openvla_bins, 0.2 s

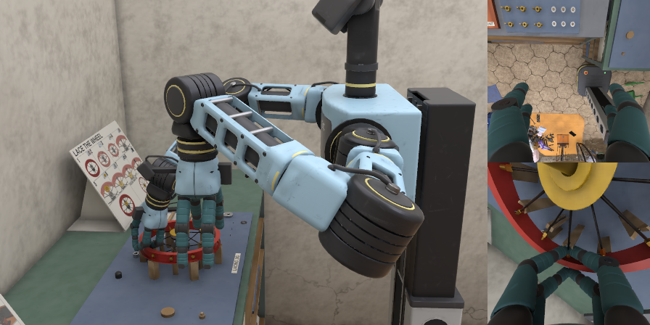R -261 212 1334, -33 83 45, 50 56 -66, 0, tips 19 -8 129, 19 7 130, -19 5 130, -19 -5 130. L -64 118 797, 2 95 30, 8 -30 95, 112, tips 19 66 131, 19 -66 131, -19 -66 131, -19 66 131. Base. Camera 683, -2 -95 -30

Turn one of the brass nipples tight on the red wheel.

128 129 126 151 118 133 0 128 128 128 128 128 128 128 128 128 128 128 128 128 128 128 128 128 128 255 128 128 128 128 128 128 128 128 128 128 128 128 128 128 128
